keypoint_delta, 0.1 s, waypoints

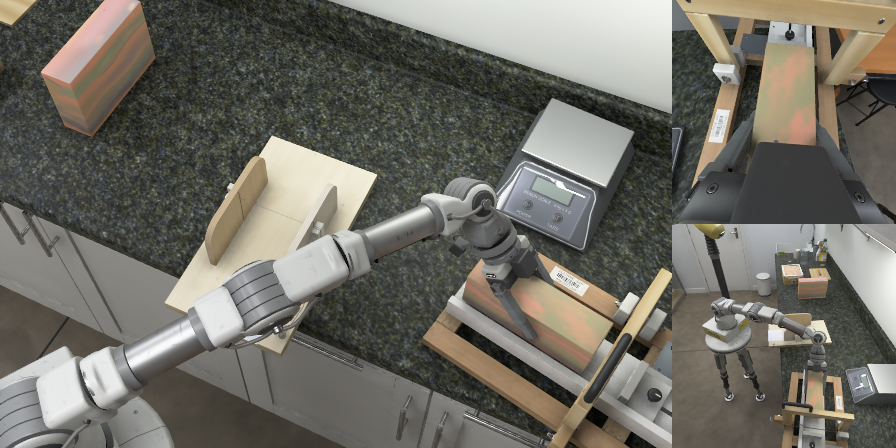R 318 1204 589, 53 74 -40, -61 0 -80, 67. Camera 1298, -1 85 53, 100 1 0

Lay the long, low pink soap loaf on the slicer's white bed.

R498509499495500494507500509
